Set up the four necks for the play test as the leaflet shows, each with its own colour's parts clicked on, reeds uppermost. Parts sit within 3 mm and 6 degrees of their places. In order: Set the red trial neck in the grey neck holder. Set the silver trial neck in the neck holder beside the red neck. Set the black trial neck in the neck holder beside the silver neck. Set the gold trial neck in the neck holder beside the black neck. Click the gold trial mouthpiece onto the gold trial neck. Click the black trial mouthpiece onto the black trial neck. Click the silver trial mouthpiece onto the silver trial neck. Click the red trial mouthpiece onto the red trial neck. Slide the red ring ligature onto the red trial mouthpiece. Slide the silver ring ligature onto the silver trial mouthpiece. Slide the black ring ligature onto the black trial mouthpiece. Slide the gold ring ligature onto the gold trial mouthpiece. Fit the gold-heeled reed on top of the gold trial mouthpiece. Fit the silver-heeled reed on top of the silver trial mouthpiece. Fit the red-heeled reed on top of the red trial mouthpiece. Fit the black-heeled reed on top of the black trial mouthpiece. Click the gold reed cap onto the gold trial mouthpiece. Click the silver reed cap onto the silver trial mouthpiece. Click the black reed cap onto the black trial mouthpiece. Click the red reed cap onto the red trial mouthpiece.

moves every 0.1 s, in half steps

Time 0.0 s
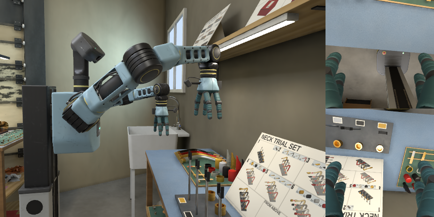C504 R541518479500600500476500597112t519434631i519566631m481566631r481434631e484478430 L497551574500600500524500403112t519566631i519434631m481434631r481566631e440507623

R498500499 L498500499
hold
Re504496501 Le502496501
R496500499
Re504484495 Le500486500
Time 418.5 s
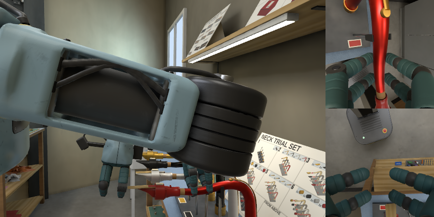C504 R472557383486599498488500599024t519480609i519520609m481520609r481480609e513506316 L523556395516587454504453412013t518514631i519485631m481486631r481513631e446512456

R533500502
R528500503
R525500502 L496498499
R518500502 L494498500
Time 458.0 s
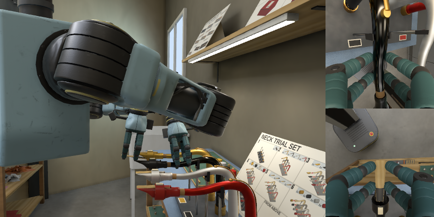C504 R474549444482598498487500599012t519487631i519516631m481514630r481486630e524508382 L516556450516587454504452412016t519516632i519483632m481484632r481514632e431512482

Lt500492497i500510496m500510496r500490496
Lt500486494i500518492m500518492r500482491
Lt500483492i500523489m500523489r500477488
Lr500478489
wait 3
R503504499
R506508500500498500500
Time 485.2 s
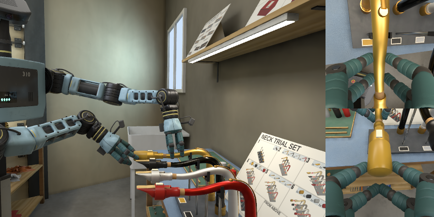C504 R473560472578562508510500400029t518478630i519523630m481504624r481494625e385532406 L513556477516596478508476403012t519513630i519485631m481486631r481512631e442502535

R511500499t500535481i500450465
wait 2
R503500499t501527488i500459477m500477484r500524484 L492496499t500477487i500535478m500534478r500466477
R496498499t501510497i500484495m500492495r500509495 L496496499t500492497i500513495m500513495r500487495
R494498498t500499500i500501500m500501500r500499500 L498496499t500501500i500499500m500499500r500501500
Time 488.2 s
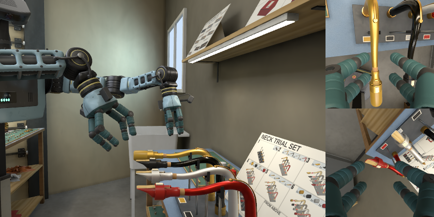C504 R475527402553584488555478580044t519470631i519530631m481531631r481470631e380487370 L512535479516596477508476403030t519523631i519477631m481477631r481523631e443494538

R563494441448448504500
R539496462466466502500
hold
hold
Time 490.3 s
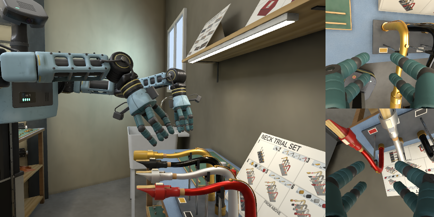C504 R502527416556582485527500596044t519470631i519530631m481531631r481470631e404486389 L525535503517596479515476404030t519523631i519477631m481477631r481523631e452494558

B527553534
B528557536
L497498503 B530560538
B531563539
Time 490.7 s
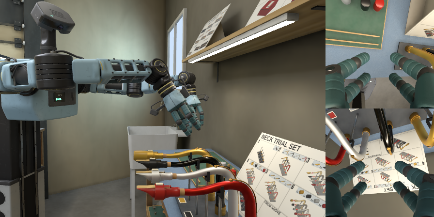C504 R527527453557582490517500599044t519470631i519530631m481531631r481470631e432486415 L540535541519596481525476406030t519523631i519477631m481477631r481523631e462494588

B532564540
B532564541
B531563541
B530562539
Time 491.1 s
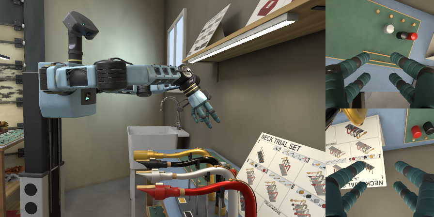C504 R551527498558582497505500600044t519470631i519530631m481531631r481470631e461486448 L554535587522596483536476410030t519523631i519477631m481477631r481523631e470494624

B529558537
B528554534
B525549531
B522543527
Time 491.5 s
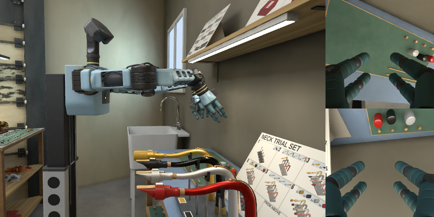C504 R567527538558582503495500600044t519470631i519530631m481531631r481470631e483486479 L560535628523596485545476414030t519523631i519477631m481477631r481523631e473494655

B518536523
B515529519
B511521514
B507513509
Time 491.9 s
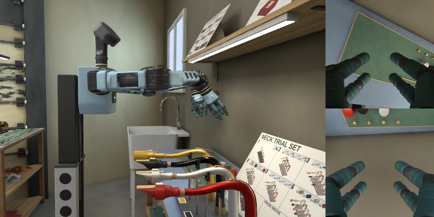C504 R574527562557582506489500599044t519470631i519530631m481531631r481470631e493486497 L562535650524596486550476417030t519523631i519477631m481477631r481523631e473494673

hold
hold
hold
hold
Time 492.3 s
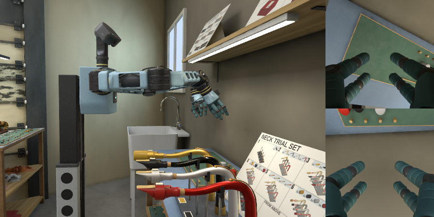C504 R574527563557582507488500599044t519470631i519530631m481531631r481470631e494486499 L562535652524596487551476417030t519523631i519477631m481477631r481523631e473494674

hold
hold
R499530508
R499562508
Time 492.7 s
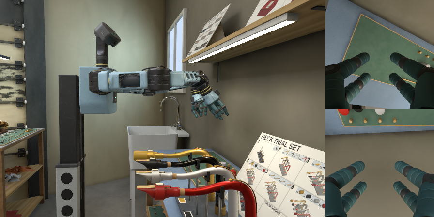C504 R575528564557582507488500599044t519470631i519530631m481531631r481470631e494486500 L562535652524596487551476417030t519523631i519477631m481477631r481523631e474494674

R500598506
R499620502
R497632501
R496636499e499556516
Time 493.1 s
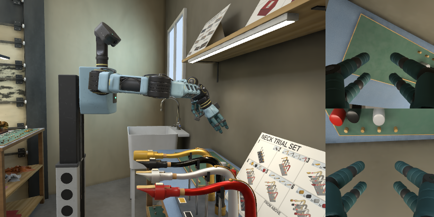C504 R575544565557582507488500599044t519470631i519530631m481531631r481470631e495495502 L562535652524596487551476417030t519523631i519477631m481477631r481523631e474494674

R496638499e497556522
R496634499e497556528
R496620499
R496600499
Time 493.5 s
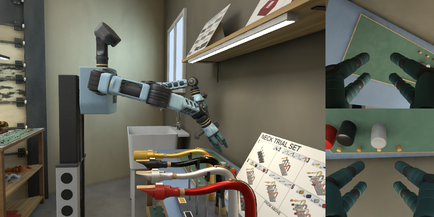C504 R575570565557582507488500599044t519470631i519530631m481531631r481470631e494504506 L562535652524596487551476417030t519523631i519477631m481477631r481523631e474494674

R496562499
R496530499
hold
hold
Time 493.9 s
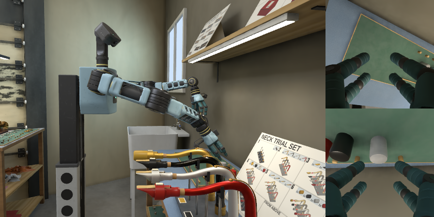C504 R575579565557582507488500599044t519470631i519530631m481531631r481470631e493508508 L562535652524596487551476417030t519523631i519477631m481477631r481523631e474494674

hold
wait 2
R506510500
R515524499499500497500
R521536499
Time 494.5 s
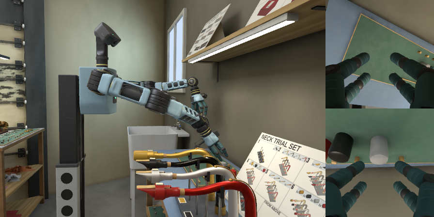C504 R576579564557582507488500599044t519470631i519530631m481531631r481470631e493509509 L562535652524596487551476417030t519523631i519477631m481477631r481523631e474494674

R523540501
R523534501
R518528502t500506500i500495500m500495500r500505500
R510516501
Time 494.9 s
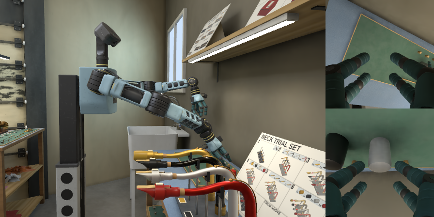C504 R581587565558581506488501599043t519471631i519530631m481530631r481471631e493513516 L562535652524596487551476417030t519523631i519477631m481477631r481523631e474494674

R503506499i500495500r500505500
Rt500501500i500499500m500499500r500501500
Rt500509497i500487496m500488497r500513496
Rt500518494i500473490m500474491r500526490
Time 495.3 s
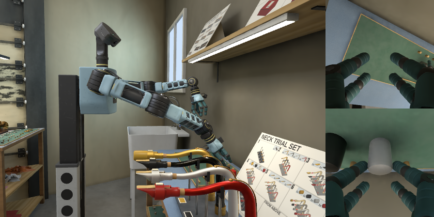C504 R582588565558581506488501599035t519475631i519527631m481526631r481475631e493513518 L562535652524596487551476417030t519523631i519477631m481477631r481523631e474494674

Rt500527488i500461480m500462481r500537481
Rt500534482i500452468m500460473r500539473
R496496499t500534482i500451467m500472480r500527480 L497498501500496500500t500502500i500498500m500498500r500502500
R496478499r500526482 L510494516500478500500
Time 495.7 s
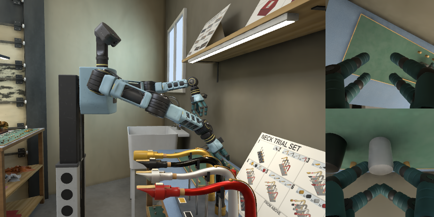C504 R582588565558581506488501599029t519479630i519525631m481505624r481496624e493513518 L562535652524596487551476417030t519523631i519477631m481477631r481523631e474494674

R496456499t500528488i500456476m500480488r500519488 L523492533500454500500
R496422501502500501500t500522492i500464483m500487493r500512494 L535490547499436497500
R492396504505504504500t499517495i500471489m500494497r500506498e512450468 L537490550501432498500
R484376516516518509500t499521493i500466485m500488494r500511495e511446472 L526490536501450498500
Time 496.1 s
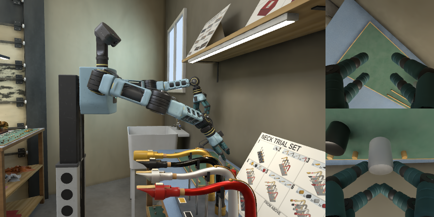C504 R581577565558581507489500599030t519478630i519525631m481506625r481495625e494508513 L567534659527596494574475437034t519525631i519475631m481475631r481525631e476491670

R471368531530532518500t500525490i500461481m500483491r500516491e511444480
R459370548544548527500t500529487i500457476m500479486r500521486 L500496506501490498500
R451374560554558534500t500531484i500453471m500475482r500524482
R448386565559564538500t500534482i500450466m500472478r500527478
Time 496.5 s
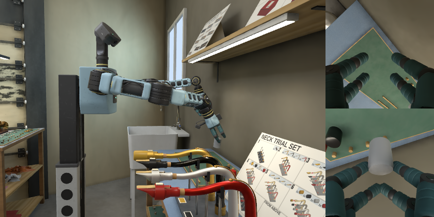C504 R577558571551585511509482598030t519479630i519525631m481506626r481496625e496500510 L569533662528596498581475447034t519525631i519475631m481475631r481525631e477490667

R445398566561566540500t500535480i500448463m500470475r500529476
R445410566562568541500t500535481m500470476
R445420566562568541500r500528477
R445432566563568539500e501498503
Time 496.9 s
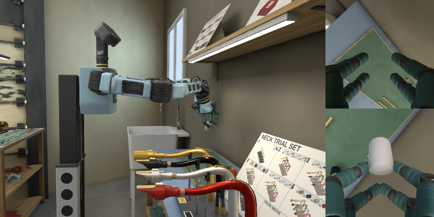C504 R566539584536589527557456569029t518479630i519525631m481505625r481496625e496497510 L570533662528596498581475447034t519525631i519475631m481475631r481525631e477490667

R445440566563568539500
R444450564563568539500
R444458564563568539500
R444470562563566539500
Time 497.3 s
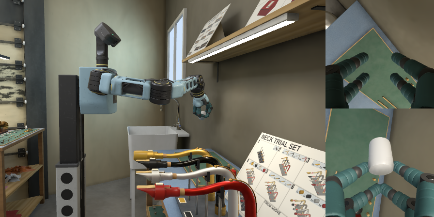C504 R557530596532583546587455522029t518479630i519525631m481505625r481496625e496499509 L569533662528596498581475447034t519525631i519475631m481475631r481525631e477490667

R444478564561566539500
R444492564561566539500
R444502564561566539500
R449508559558560535500e484552503
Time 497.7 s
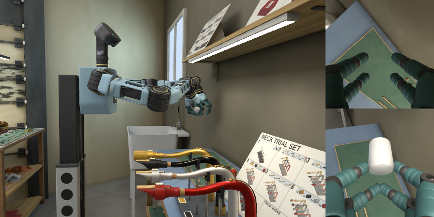C504 R548528607536571561593477472029t518479630i519525631m481505625r481496625e494507508 L569533662528596498581475447034t519525631i519475631m481475631r481525631e477490667

R457506549549550530500
R471504533532532519500
R483502513516516509500
R493500502t501532484i499450467m500473479r500526480
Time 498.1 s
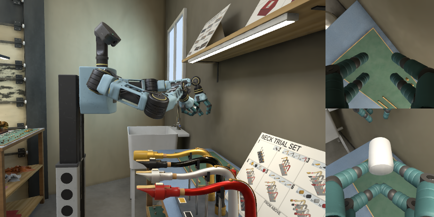C504 R543528614541562567586498448029t518479630i519525631m481505625r481496625e492513509 L569533662528596498581475447034t519525631i519475631m481475631r481525631e477490667

Rt501527488i499456475m500479486r500520487
Rt501522492i499463482m500486492r500513493
Rt500516495i499470488m500493496r500506497
Rt500517495i499470488
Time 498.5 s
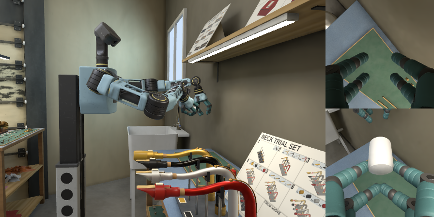C504 R543528614541562567585499448030t519478630i519525631m481506626r481495625e492513509 L569533662528596498581475447034t519525631i519475631m481475631r481525631e477490667

Ri499470488m500493496 L494498498
Ri499470488
Ri499471488
Ri499471488 L494498498
Ri499471488
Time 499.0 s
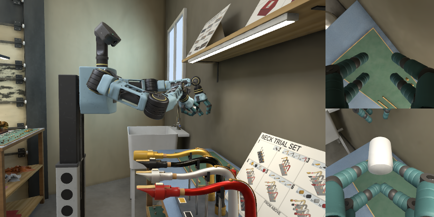C504 R543528614541562567585499448030t519478631i519524631m481507626r481495625e492513509 L569533662528596498581475447034t519525631i519475631m481475631r481525631e477490668

Ri499471488
Ri499471488
Ri499471488 B499498498
Ri499471488 B498493490
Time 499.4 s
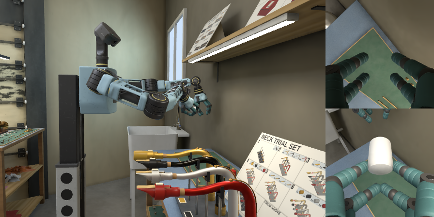C504 R543529614542562567585499448030t519478631i519524631m481507626r481495625e491513508 L569534661528596497581475446034t519525631i519475631m481475631r481525631e477490667

Ri499471488 B496485480
Ri499471488 B493478469
Ri499471488 B490470459
Ri499471488 L494494487 B487464449
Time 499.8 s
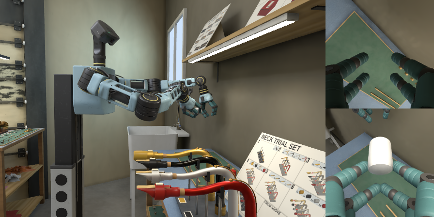C504 R544529589548562562579499439030t519478631i519524631m481507626r481495625e483513492 L575534633528596495575475439034t519525631i519475631m481475631r481525631e483490652

Ri499471488 B485458441
Ri499471488 B483453434
Ri499471488 B481449428
Ri499471488 B480446423
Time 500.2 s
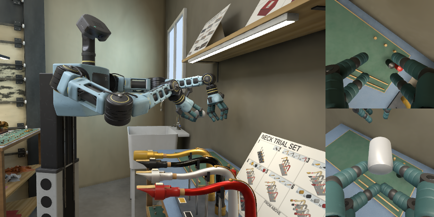C504 R537529540560562551566499425030t519478631i519524631m481507626r481495625e460513459 L577533577526596489561475425034t519525631i519475631m481475631r481525631e490490616

Ri499471488 B479444420
Ri499471488 B478442418
Ri499471488 B478442418
Ri499471488 B478443420
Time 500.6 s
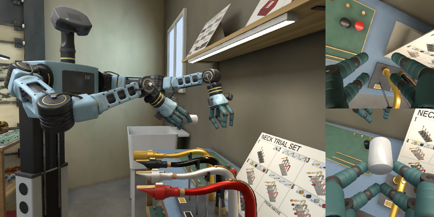C504 R520529491569562538549499413030t519478631i519524631m481507626r481495625e423513424 L567533519523596484544475414034t519525631i519475631m481475631r481525631e489490570

Ri499471488 B479445423
Ri499471488 B481448427
Ri499471488 B483452432
Ri499471488 B484457439
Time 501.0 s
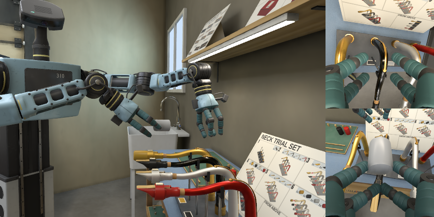C504 R488528440576562520526499404030t519478631i519524631m481507626r481495625e383513401 L540533456519596479522475406034t519525631i519475631m481475631r481525631e479490529

Ri499471488 B486463447
Ri499471488 B489469456
Ri499471488 B492476466
Ri499471488 B495483477
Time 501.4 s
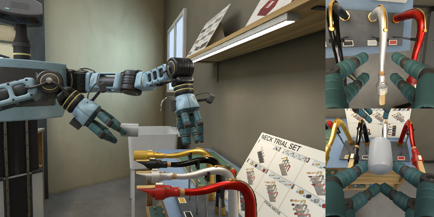C504 R467528419578561511514499401030t519478631i519524631m481507626r481495625e356513392 L520533428517596477510475404034t519525631i519475631m481475631r481525631e468490505

B498491487
hold
hold
hold
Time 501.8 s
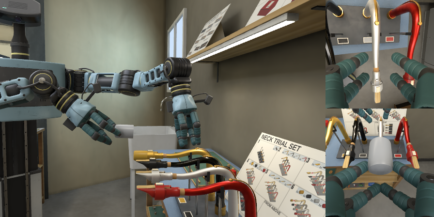C504 R466529417578562510513499401030t519478631i519524631m481507626r481495625e351513390 L519533426516596477509475404034t519525631i519475631m481475631r481525631e466490501

hold
hold
hold
hold
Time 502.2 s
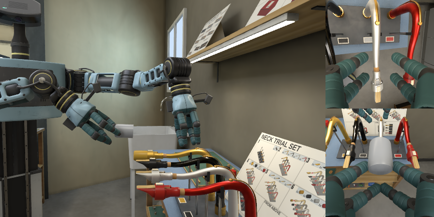C504 R465528417578562510513499401030t519478631i519524631m481507626r481495625e351513390 L519533426516596477509475404034t519525631i519475631m481475631r481525631e466490501

hold
hold
hold
hold
R496522501 L494524500t500499500i500501500m500501500
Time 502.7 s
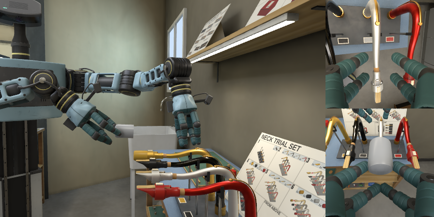C504 R466528417578562510513499401030t519478631i519524631m481507626r481495625e351513390 L519533426516596477509475404034t519525631i519475631m481475631r481525631e466490501

R496548499 L493550496t500490497i500514496m500514496r500486496
R494578498 L494578494500502500500t500497500i500503500m500503500r500497500
R494594498 L494588492t500487496i500519494m500519494r500481494
R494602498503502499500 L496582492t500503501i500496501m500496501r500503501
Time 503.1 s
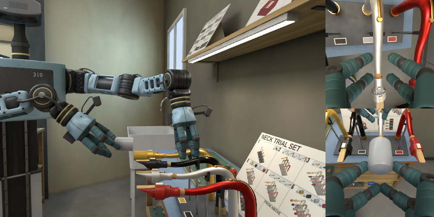C504 R465540416578562510513499401030t519478631i519524631m481507626r481495625e349518392 L519544424516596477508475403020t519519630i519483630m481483630r481518629e465495500

R494602498e486538517 L499568491r500504502
R492592499e489530513 L501550492r500509503
R492576499 L502536494501500498500
R494550500 L499522497m500498501
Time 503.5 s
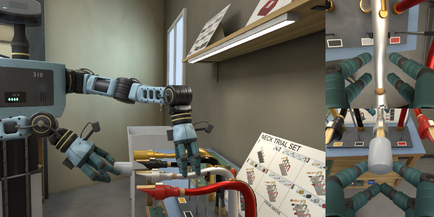C504 R465556416578561510512500401030t519478631i519524631m481507626r481495625e346524394 L520555423515596477508475403026t519522631i519479630m481479630r481521631e462498495

hold
hold
L494498504500500500500
hold
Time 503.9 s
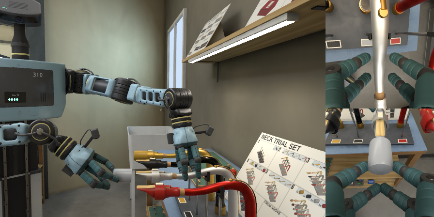C504 R465559416578561510512500401030t519478631i519524631m481507626r481495625e346525395 L520556422516596477508476403027t519522631i519478631m481478631r481522631e461498493

hold
L494496504t500495500i500504501m500505500r500495500
hold
Lm500505500
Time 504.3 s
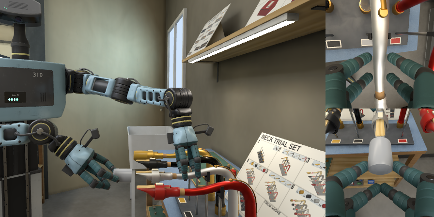C504 R465559416578561510512500401030t519478631i519524631m481507626r481495625e346525395 L520556422516596477508476403022t519519631i519481631m481481631r481519631e461498494

Lt500495500i500505500m500505500r500495500
Lt500495500i500506500m500505500r500495500
Li500506500m500505500r500495500
Lt500499499i500502499m500502499r500499499
L496498505t500487494i500520490m500519491r500482491
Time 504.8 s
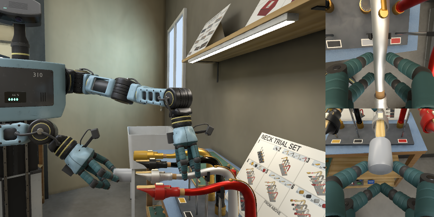C504 R465559416578561510512500401030t519478631i519524631m481507626r481495625e346525395 L520556422516596477508476403016t519516632i519484632m481485632r481515631e461498494

Lt500476487i500536478m500535478r500466479
Lt500469481i500544466m500544466r500457467
Lm500542467r500458468
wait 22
R514498502
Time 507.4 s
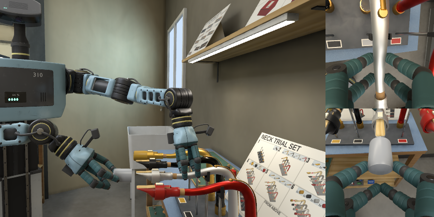C504 R465559416578561510512500401030t519478631i519524631m481507626r481495625e346525395 L520556422516596477508476403012t519514630i519486631m481487630r481513630e461498494

R532500504499500502500
R546502506 L492496504
R548506509t500520493i499468487m500490495r500510495
R546506508t500524490i499463482m500485491r500514491 L491496503
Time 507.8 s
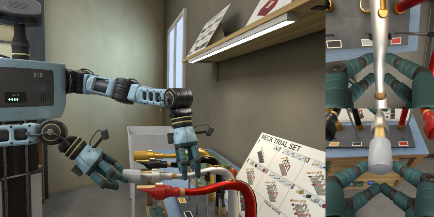C504 R471560416578562510512500401030t519478631i519524631m481507626r481495625e353525398 L520556422516596477508476403012t519514630i519486631m481487630r481513630e461498494

R540502507t500527488i499459478m500480487r500519488
R530500505t500530485i499455473m500476483r500522484 L489496503
R518498504t500533483i500452469m500473480r500526481 L489496503
R510498503t500528487i499457475m500479486r500520486 L489496503
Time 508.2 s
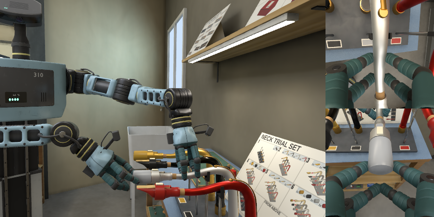C504 R478561417578562510512500401029t519479630i519524631m481506626r481496625e359524401 L520556422516596477508476403012t519514630i519486631m481487630r481513630e462498495

R508498502t500522492i499464483m500487492r500512493 L487496502
R511498504i499463482m500486491r500513492 L485496501
R513498504t500526489i499459478m500481488r500518489
Rt500529486i500455473m500477484r500522484
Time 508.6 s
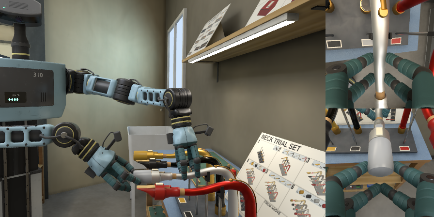C504 R479561417578562510512500401029t519479630i519524630m481506626r481496625e360523402 L520556422516596477508476403012t519514630i519486631m481487630r481513630e462499496

Rt500532484i500452469m500473480r500525481
Rt500535481i500449463m500470475r500529476 Lt499471483i500543466
Rm500470476
hold
Rr500528477
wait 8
Rt500532483i499451466m500472477r500527478 Lt500472483i500541469m500540469r500460470
R495494503t500517494i499472489m500485491r500514491 L491496503t500485494i500523489m500522489r500478489
